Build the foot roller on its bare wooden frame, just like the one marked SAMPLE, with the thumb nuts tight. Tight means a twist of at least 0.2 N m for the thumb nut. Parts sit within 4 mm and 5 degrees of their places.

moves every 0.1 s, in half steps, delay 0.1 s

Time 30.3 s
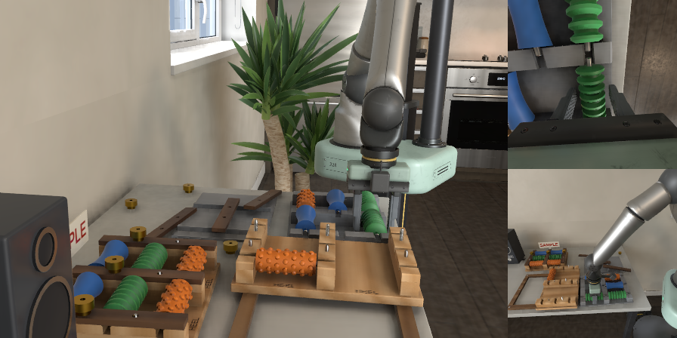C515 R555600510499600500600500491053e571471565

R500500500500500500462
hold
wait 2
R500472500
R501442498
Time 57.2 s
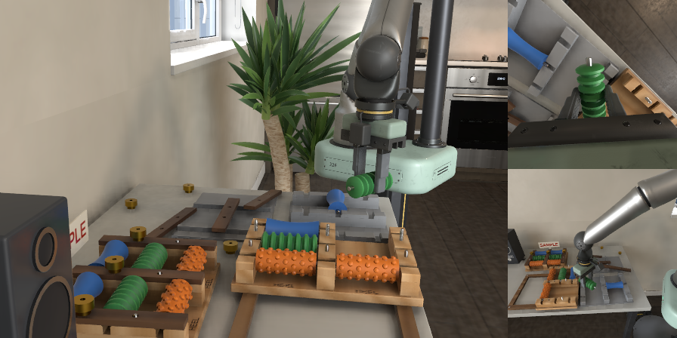C515 R550576499500600501557501418038e577466571

R476500387498568499500
R474502390498568499500
R475514399499564502500
R483528413499554502500
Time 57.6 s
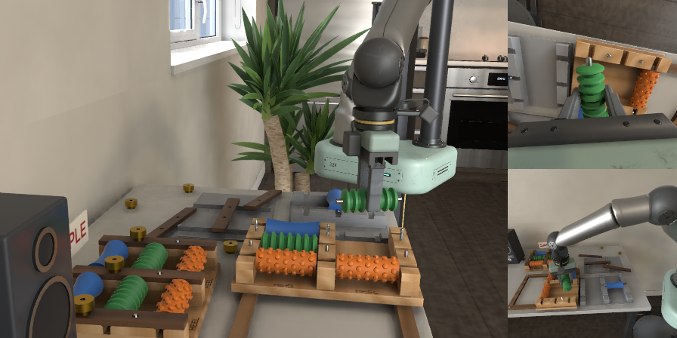C515 R544578472500600502501502400038e576488550

R487542448498532499500
R494544483498512499500
R499526497
hold
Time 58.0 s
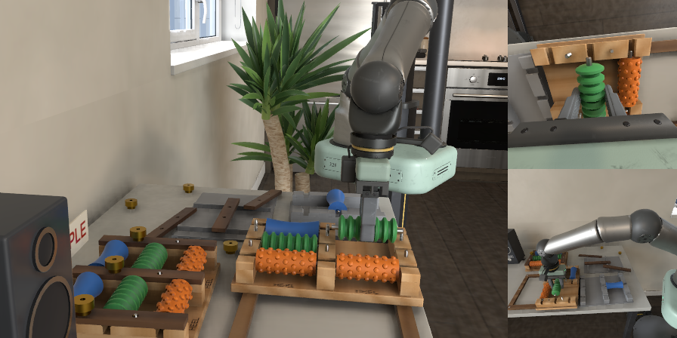C515 R542585465500600502486502401038e574498544

R499500502
hold
hold
R498502499
R496508499
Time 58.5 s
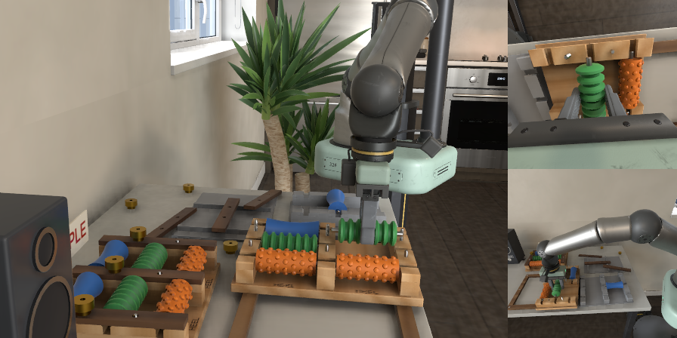C515 R543586465500600501486501401038e574498544

R496510499
R497510501
R499510502
R500510500
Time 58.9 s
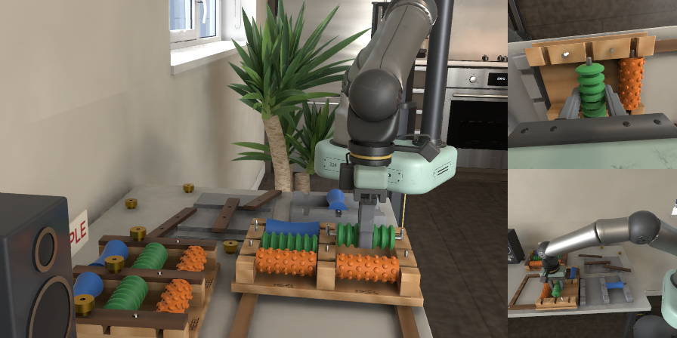C515 R542588465500600501486501401038e574499543

R500510500
R500510500
R500510500
R500510500
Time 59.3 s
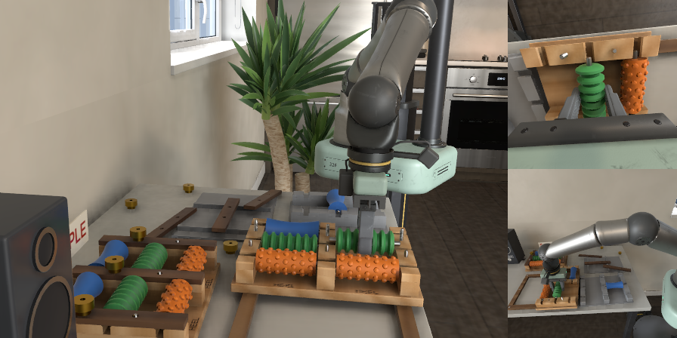C515 R542590465500600501486501401038e574500543

R500508500
R500508500
R500510500
R500510500
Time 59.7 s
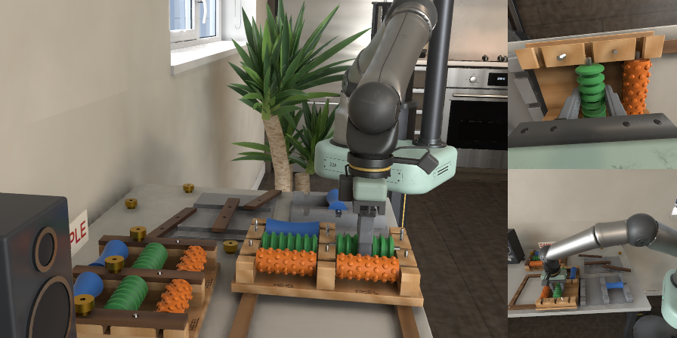C515 R542592465500600501486501401038e574501542

hold
hold
R500504500500498500512
hold
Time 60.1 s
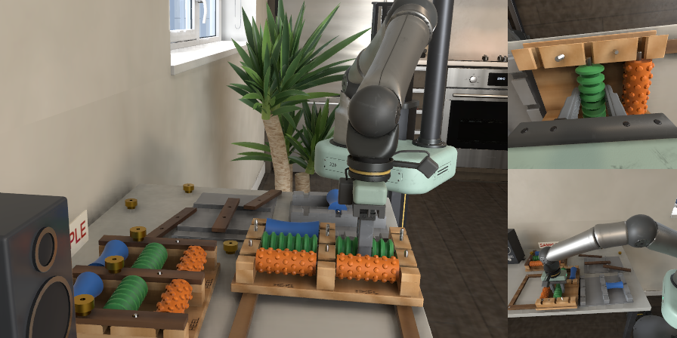C515 R542594465500600501486501401038e574502542

R500502500
hold
R500484500
R500460500e505484508
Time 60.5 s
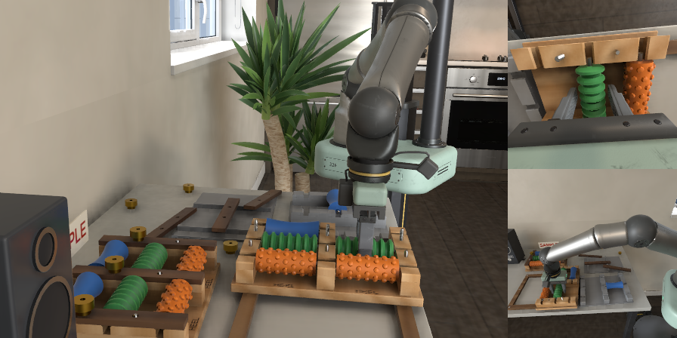C515 R542594465500600501487501401050e574502542

R500436511500494500500e510464519
R501422532500480500500e508438535
R501434562500464500500e509418552
R503466591501446498500e509412563
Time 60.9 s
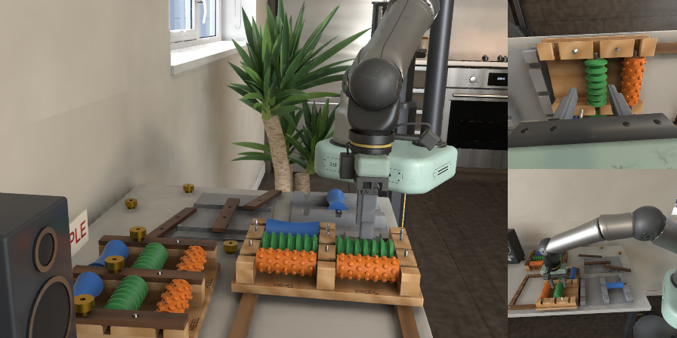C515 R542581468500600501494501400050e575493547

R503488608501434498500
R501498613500432500500
R502500611500432500503
R502500611502432501500
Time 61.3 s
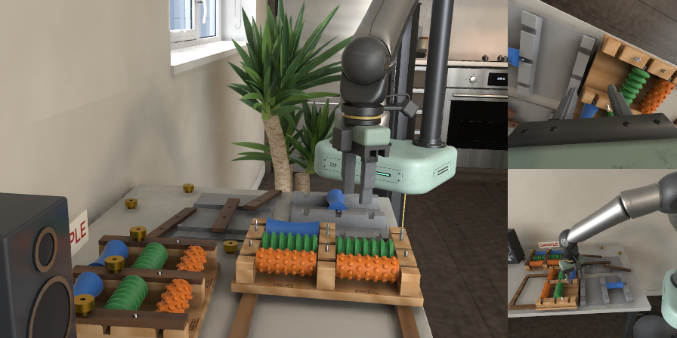C515 R542577491500600500540500408050e575474562

R502500611502434501500
R502500610501434498500
R501500609501432498500
R500500611502432501500
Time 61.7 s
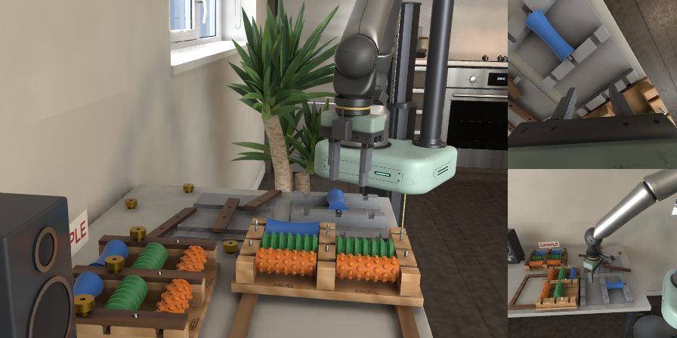C515 R543577515500600500581500441053e571460579

R503512603502438501500
R502534586500448500500
R500548558500464500500
R499550525
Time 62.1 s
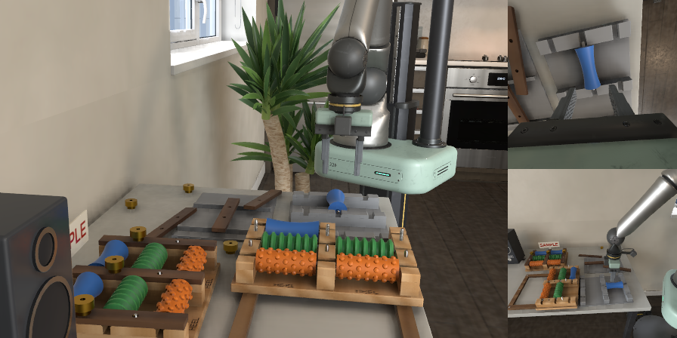C515 R543580538500600499599500484053e567454593

R500538504
hold
R500502500500500500500
hold
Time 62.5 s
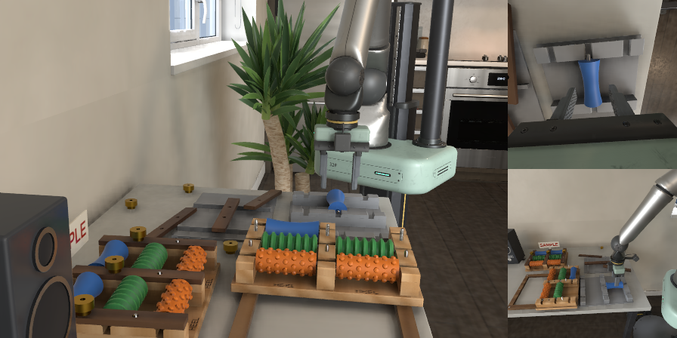C515 R543588541500600500600500491053e565456589

hold
R498514499
R498530499
R498536499
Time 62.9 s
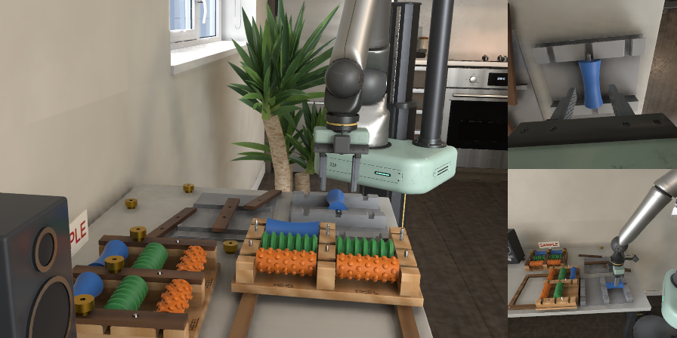C515 R542590541500600500600500491053e565456587

R498536499
R498534499
R500528500
R500516500
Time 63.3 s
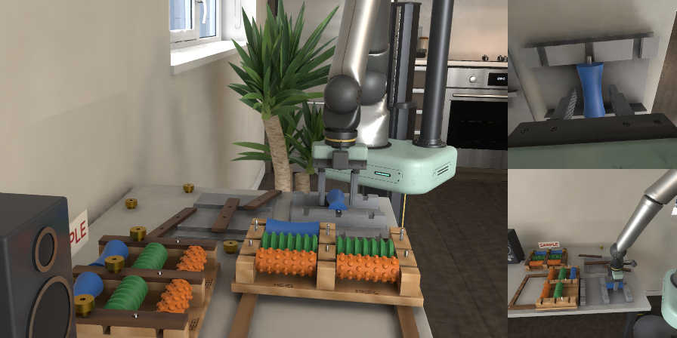C515 R542598541500600500600500491053e563460580

hold
R500500500
R500500500500500500460
R500500500500500500460
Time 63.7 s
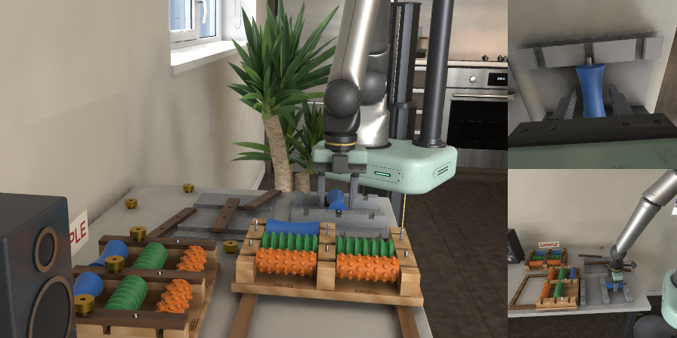C515 R542599541500600500600500491036e562461579

R500500500500500500464
hold
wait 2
R500474500
R500444500
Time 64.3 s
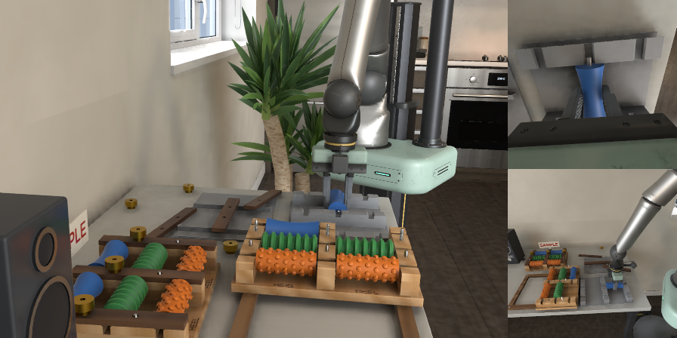C515 R542599541500600500600500491031e562461579

R499418497500498500500
R501406485502490501500e525468567
R501424456502468501500
R504454425500446500500
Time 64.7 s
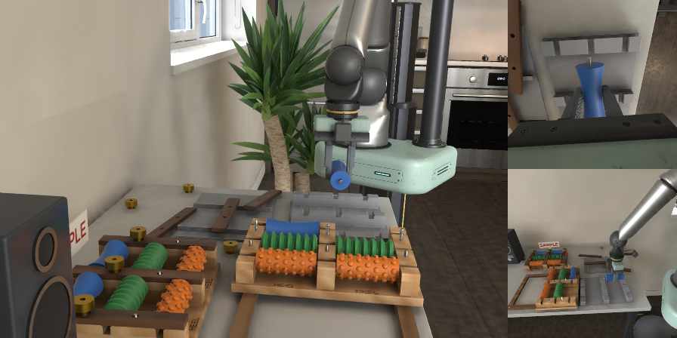C515 R542581538500600500600500498031e566454592

R501480411500436500500
R503494410500434500500
R503500410500434500500
R503500410500434500500
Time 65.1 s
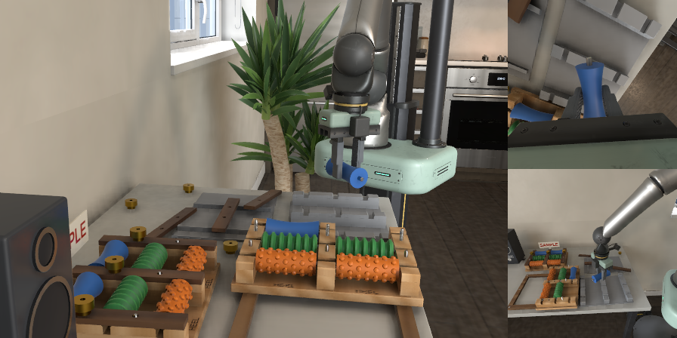C515 R543577516500600501586500551031e564459582

R503500410498434499500
R504500408498434499500
R505500410499434497500
R505502412500436500500
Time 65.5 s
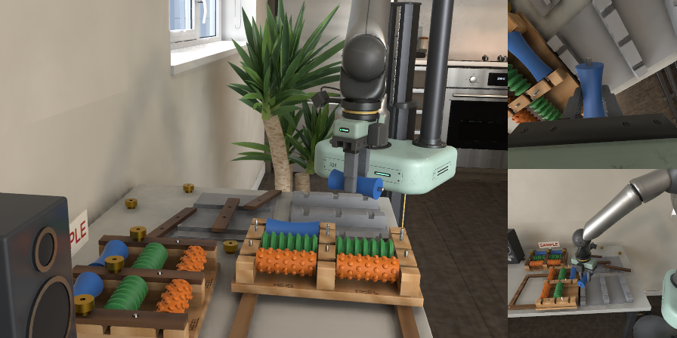C515 R544576498500600501554499584031e561466572

R502514418498440499500e487550444
R502528430498448499500
R503538458498470499500
R501540485
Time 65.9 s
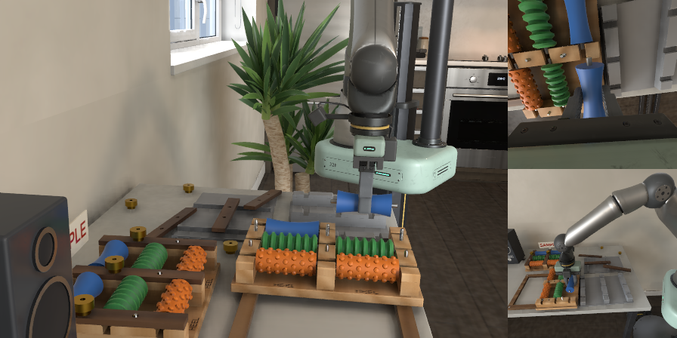C515 R545581482501600501515499599031e557477560

R500526500
R499508502500500500500
hold
hold
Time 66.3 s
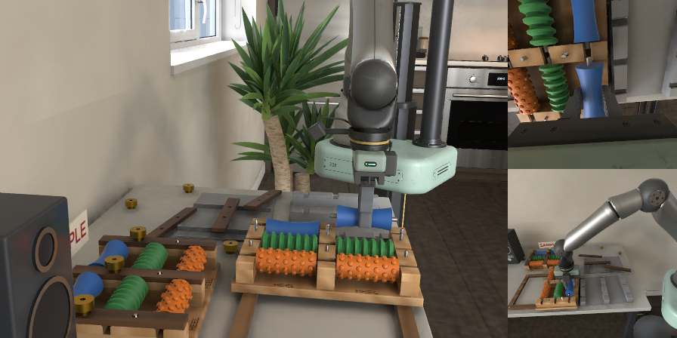C515 R545585481501600501513499599031e556480557

R500500500
R500504500
R501508498
R503510499499498502500
R503510499
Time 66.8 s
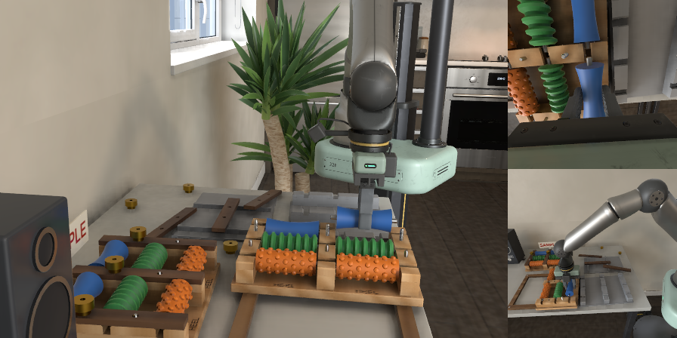C515 R545586481501600501513499599031e556481557

R500510500500500500500
R498510499
R500508500
R500508500
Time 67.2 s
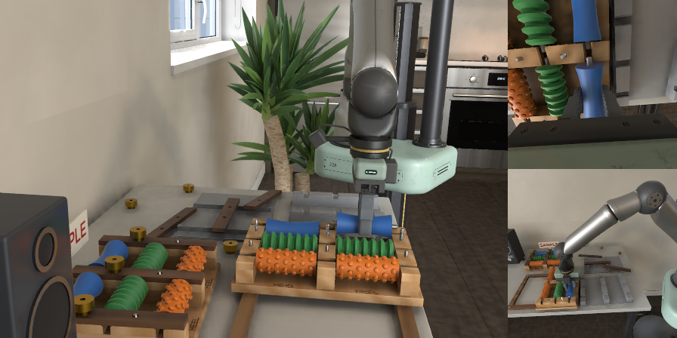C515 R545589481500600501513499599031e556482556

R500510500
R500510500
R500510500
R500510500
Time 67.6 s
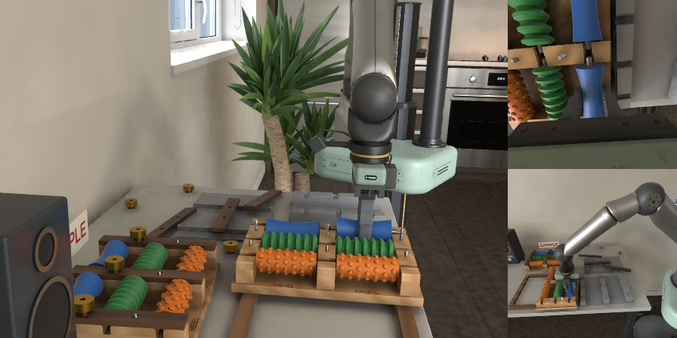C515 R545591481500600501513499599031e556483555

R500510500
R500508500
R500506500
hold
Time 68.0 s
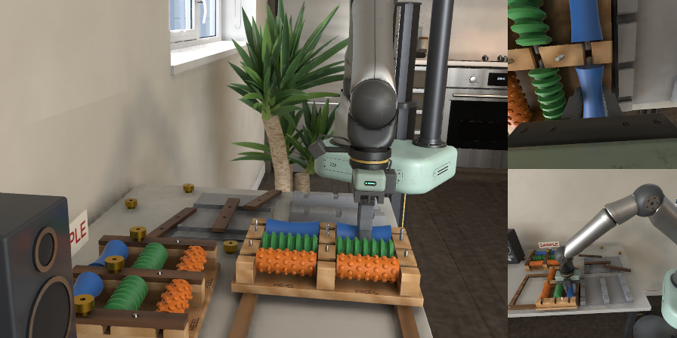C515 R545593481500600501513499599031e556484554

hold
R500500500
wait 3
R500500500500500500519
hold
hold
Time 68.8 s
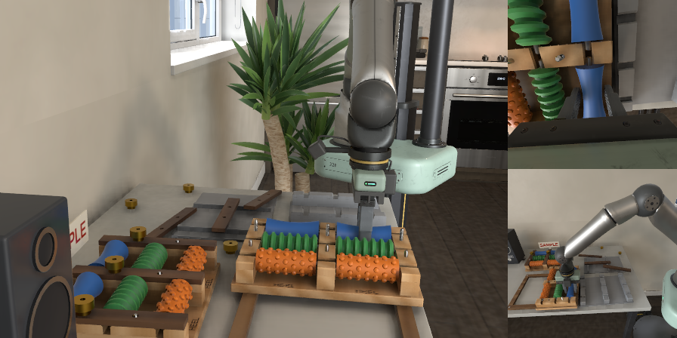C515 R545593481500600501513499599050e555484554

hold
R500490500
R500468500
R495444507500506500500
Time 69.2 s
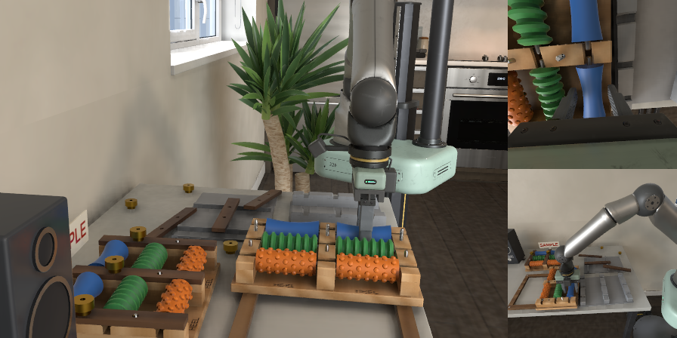C515 R545592481500600501513499599050e556483555

R485428524500518500500
R473432545497532501500
R457460570497550501500
R447486585498562499497
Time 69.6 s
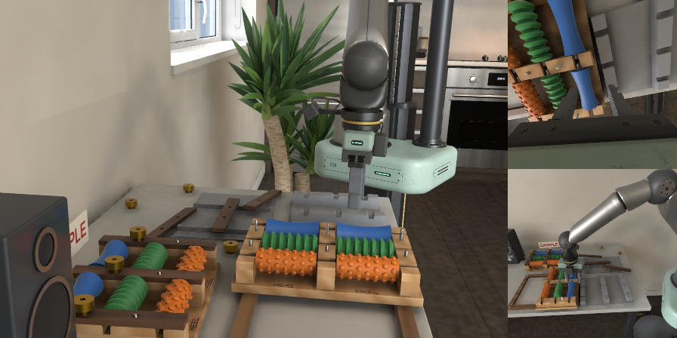C515 R539577491499600499537501593050e556471566

R444496588496566499500
R444498588496566499500
R443500590496566499500
R443500590497566497500
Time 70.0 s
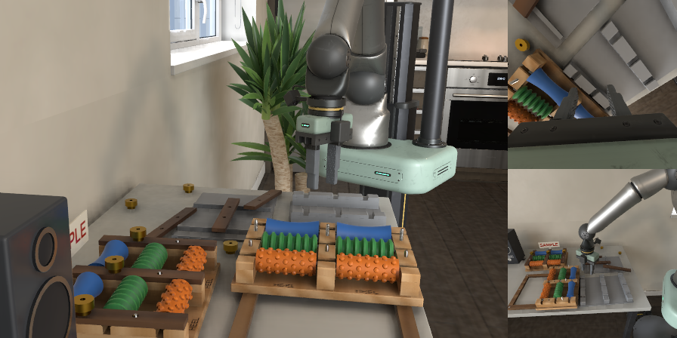C515 R528577508500600496574503567047e555464575

R443500590497566497500
R444500588497566497497e501478539
R446500589497566497497
R446502589497566497500
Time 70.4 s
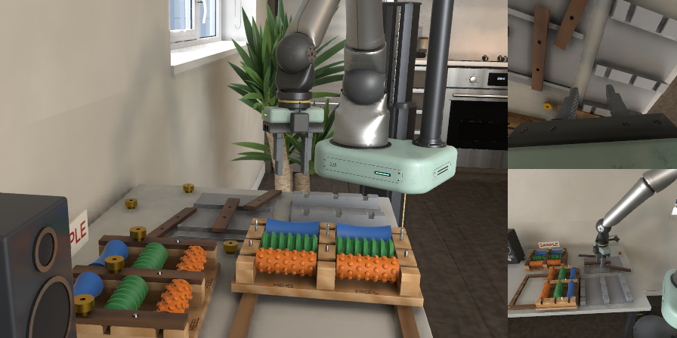C515 R515577528500600493598502521044e554458586

R443506590496566494500
R450518579496558494500
R462546558499544497500
R476566536501528498500
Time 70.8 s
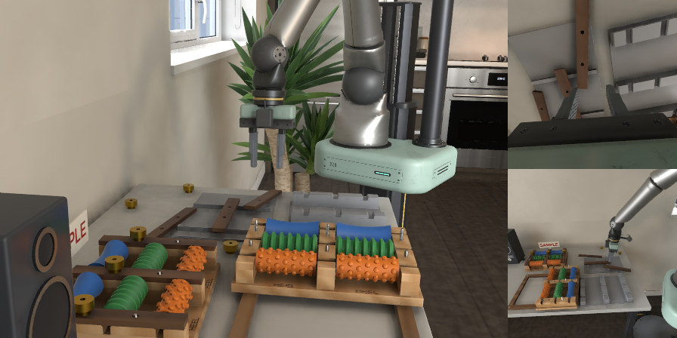C515 R503580546499599490597498474044e552455593

R490562516
R499542504
R502520501
hold
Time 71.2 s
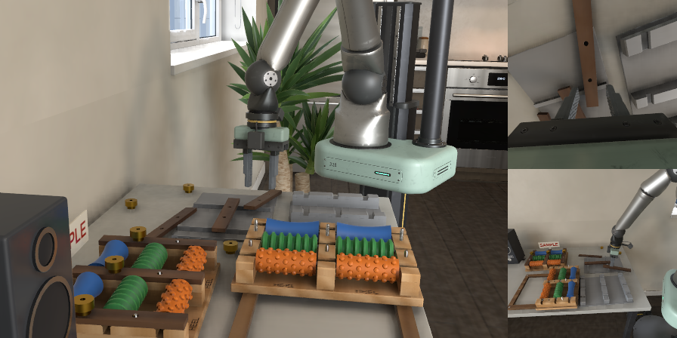C515 R501592550499600491594497466044e545460587

hold
hold
R497518503
R496536505500502500500
R499540504
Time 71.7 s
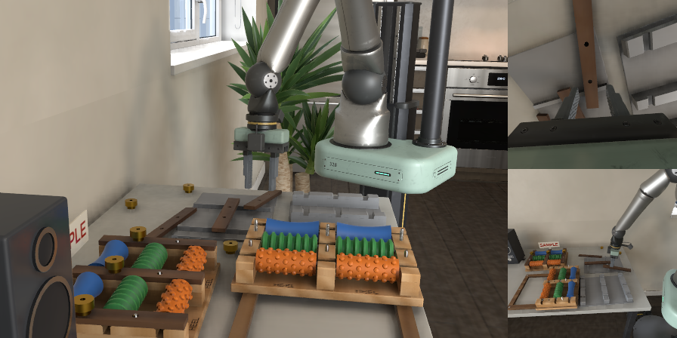C515 R501593550499600490594498466044e543461586

R501534503
R499520502
R498506499
hold
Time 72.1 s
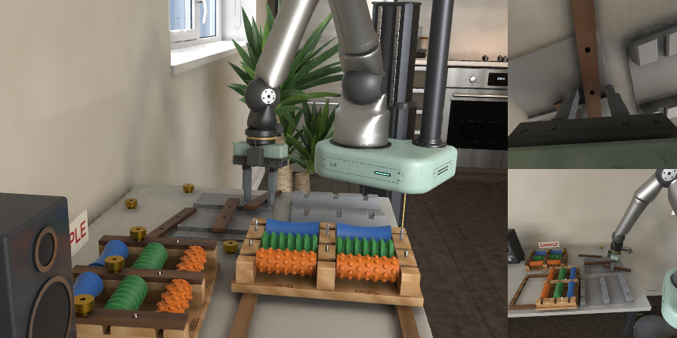C515 R501601551499600491594497465044e539464583

R500500500500500500460
R500500500500500500460
R500500500500500500467
hold
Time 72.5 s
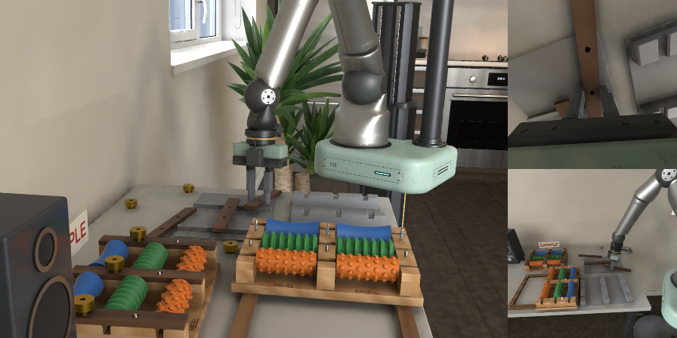C515 R501601551499600490594497465025e539464583

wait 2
R500474500
R500446500
R501420498
R500408489500498500500e555466542
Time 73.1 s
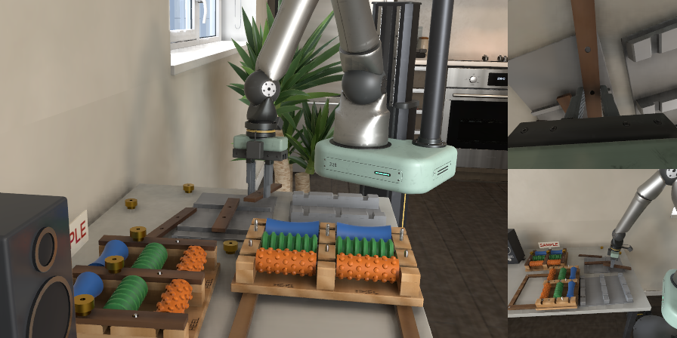C515 R501595551499600490594497465025e542461586

R499420457502496501500
R495446420504494500500
R494474395504494500500
R495492387504492500500
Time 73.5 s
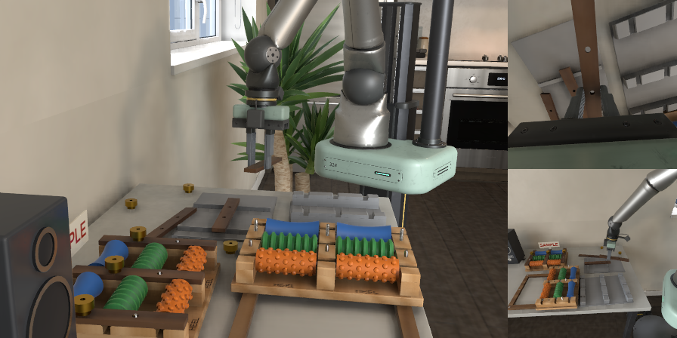C515 R500578541499600492595498468025e551457589

R496500383504492501500
R493502385502492501500
R495500385503492499500
R493500385503492499500
